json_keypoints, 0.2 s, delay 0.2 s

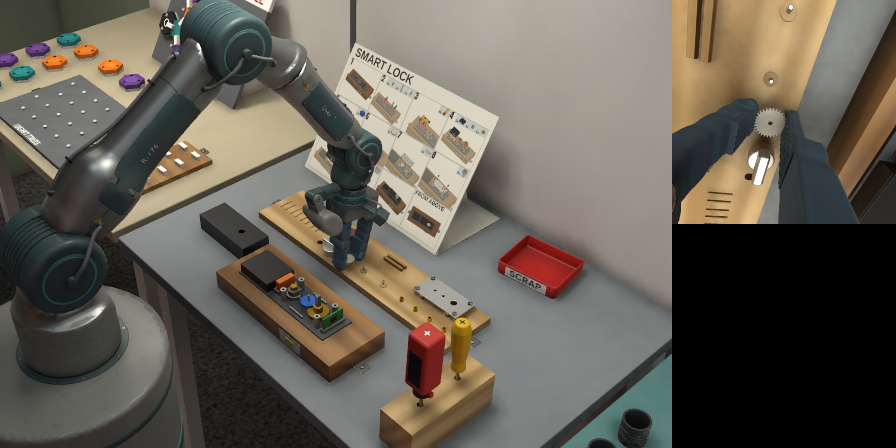R 558 -134 31, -13 3 -99, -97 20 13, 28. Camera -527 -959 1158, 63 49 -61, 61 -79 -1
{"arm": {"points": [573.3, -136.7, 150.4, 581.3, -138.3, 28.3, 534.8, -128.8, 34.5]}}

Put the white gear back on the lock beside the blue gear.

{"arm": {"points": [572.8, -136.6, 157.8, 567.2, -135.4, 37.5, 547.8, -131.4, 40.1]}}
